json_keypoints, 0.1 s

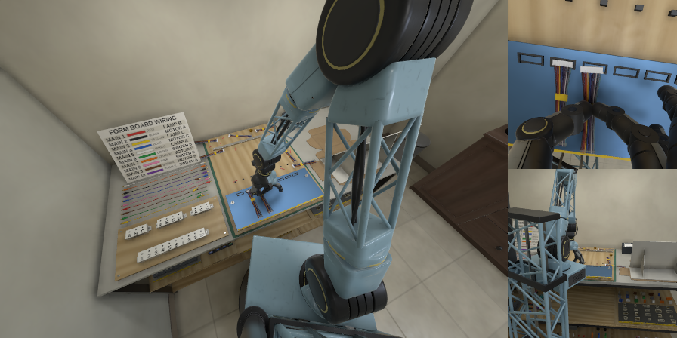R 430 220 64, -1 2 -100, 55 -83 -3, 0, tips 0 -12 176, 30 95 176, 0 8 178, -30 95 177. Base. Head 7 54. Camera 13 213 827, 59 7 -81, 12 -99 0
{"arm": {"points": [431.3, 217.5, 184.1, 424.2, 228.4, 64.4, 435.3, 211.8, 63.9], "thumb": [0.0, -11.7, 175.7], "index": [30.3, 94.8, 176.3], "middle": [0.0, 8.4, 178.2], "ring": [-30.3, 94.8, 176.6]}, "base": [0.0, 0.0, 0.000], "head": [0.118, 0.938]}

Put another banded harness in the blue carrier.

{"arm": {"points": [430.8, 216.9, 181.5, 424.8, 228.3, 61.8, 434.7, 210.9, 61.3], "thumb": [0.0, -0.7, 170.7], "index": [30.3, 94.4, 176.4], "middle": [0.0, -9.2, 170.0], "ring": [-30.3, 94.7, 176.7]}}
